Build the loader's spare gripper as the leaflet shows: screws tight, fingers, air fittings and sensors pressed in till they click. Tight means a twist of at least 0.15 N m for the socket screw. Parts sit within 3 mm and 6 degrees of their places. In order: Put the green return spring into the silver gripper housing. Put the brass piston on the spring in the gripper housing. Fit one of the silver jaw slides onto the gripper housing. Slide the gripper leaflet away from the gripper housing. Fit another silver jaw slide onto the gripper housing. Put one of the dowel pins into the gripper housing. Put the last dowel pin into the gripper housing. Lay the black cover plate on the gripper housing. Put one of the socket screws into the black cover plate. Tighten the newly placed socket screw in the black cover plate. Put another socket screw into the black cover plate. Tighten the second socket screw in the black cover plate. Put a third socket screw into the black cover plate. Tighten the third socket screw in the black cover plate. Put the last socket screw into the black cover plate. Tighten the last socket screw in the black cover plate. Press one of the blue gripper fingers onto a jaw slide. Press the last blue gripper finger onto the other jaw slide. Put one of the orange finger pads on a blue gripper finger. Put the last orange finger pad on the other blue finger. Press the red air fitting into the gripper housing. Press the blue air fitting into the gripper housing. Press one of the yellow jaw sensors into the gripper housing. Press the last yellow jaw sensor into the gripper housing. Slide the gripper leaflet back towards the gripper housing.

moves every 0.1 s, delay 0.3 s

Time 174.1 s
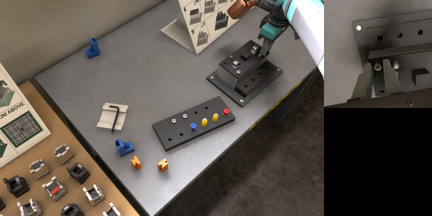C557 R591686429499600500432500427019

R501498499500515500500
R500498498500531500500
R500499498500549500500
R500499498500563500500
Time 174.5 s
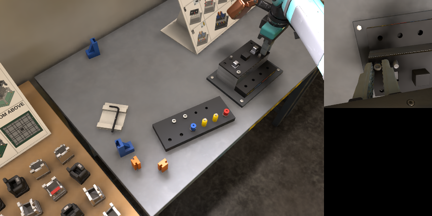C557 R591686429500600500430499429012

R500499498500570500500
R500499498500572500500
R500499498500573500500
R500499498500566500500
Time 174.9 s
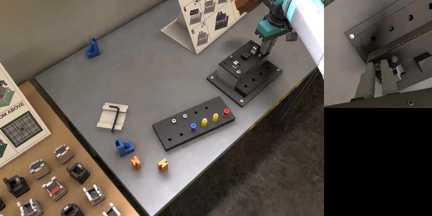C557 R591686429500600500406499466012

R500499498500551500500
R500499498500538500500
R500498499500529500500
R500498499500527500500
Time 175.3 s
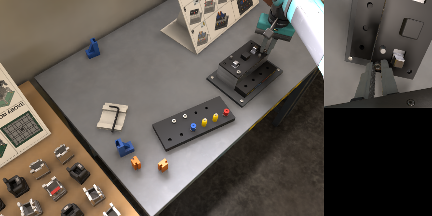C557 R591686429499600500415499552012

R500498499500526500500
R500498498500526500500
R500498498500526500500
R500498498500527500500
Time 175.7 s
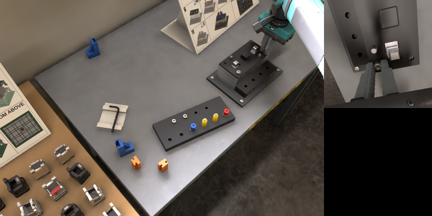C557 R591686429499600500438499578012

R500498498500527500500
R500498499500527500500
R500498499500526500500
R500498499500523500500
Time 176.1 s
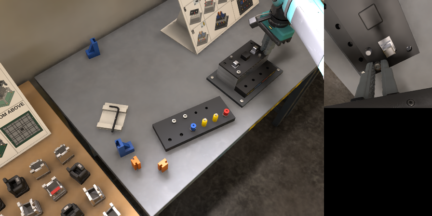C557 R591686429500600500464499593012

R500498499500518500500
R500498499500513500500
R500498499500510500500
R501498499500509500500
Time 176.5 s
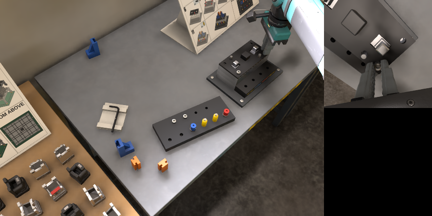C557 R591686429500600500489500599012

R500498499501508500500
R500498499501511500500
R500498499501517500500
R500498499500522500500
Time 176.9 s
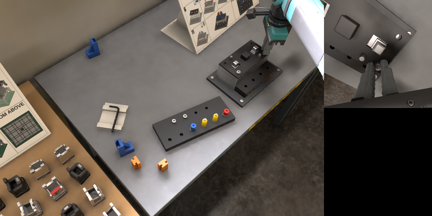C557 R591686429500600500503500600011

R501498499500525500500
R501498498500526500500
R501499498500527500500
R500499498500524500500
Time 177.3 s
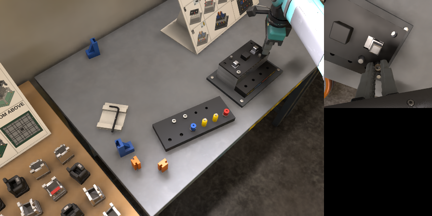C557 R591686429500600501523499597011

R500499498500519500500
R500498499500493500500
hold
hold
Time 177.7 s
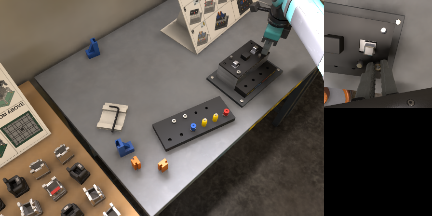C557 R591686429500600501550499587011

hold
hold
R500498499501500500511
hold
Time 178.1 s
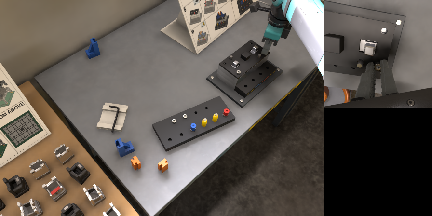C557 R591686429500600500542500591011

hold
hold
R501494498
R501485498
